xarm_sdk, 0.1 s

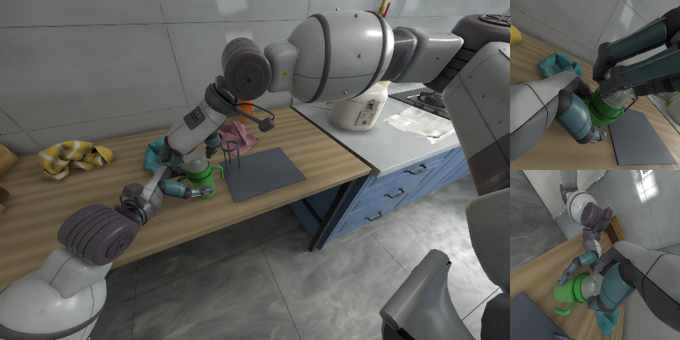R 618 -90 140, 42 2 -91, -3 100 1, 50, tips 17 20 153, 29 89 154, 5 91 154. L 629 -89 50, 1 -88 -48, -100 -1 -1, 59, tips 23 -15 153, 30 -94 155, 7 -95 154. Base. Camera 246 -43 429, 61 -38 -69, -53 -85 0
right.set_servo_cartesian([617.6, -90.1, 139.9, 179.4, 25.0, -178.3])
right.set_gripper_position(356)
right.move_thumb(16.7, 19.7, 152.5)
right.move_index(29.1, 89.2, 154.0)
right.move_middle(4.6, 90.7, 154.0)
left.set_servo_cartesian([629.2, -88.7, 50.0, -179.1, -61.1, -90.4])
left.set_gripper_position(424)
left.move_thumb(22.5, -14.7, 153.1)
left.move_index(29.8, -94.1, 154.7)
left.move_middle(6.8, -94.9, 154.3)
base.move(0.0, 0.0, 0.0)

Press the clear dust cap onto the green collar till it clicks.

right.set_servo_cartesian([619.8, -91.9, 133.3, 180.0, 23.9, -177.8])
right.set_gripper_position(250)
right.move_thumb(24.6, 62.5, 142.0)
right.move_index(29.2, 64.3, 147.3)
right.move_middle(6.1, 75.7, 150.2)
left.set_servo_cartesian([629.8, -88.8, 49.2, -179.6, -61.1, -90.1])
left.set_gripper_position(320)
left.move_thumb(24.6, -56.7, 143.2)
left.move_index(29.2, -66.6, 147.9)
left.move_middle(7.2, -77.7, 149.6)
base.move(0.1, 0.0, 0.0)
